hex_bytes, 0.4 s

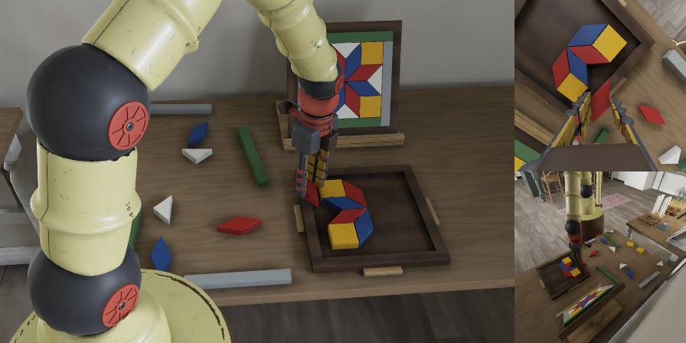R 115 786 776, -1 100 0, -67 -1 -74, 38. Base. Camera 870, 0 70 72, 100 0 0

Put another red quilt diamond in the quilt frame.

C6F69D8268107FC7E1C29800800800
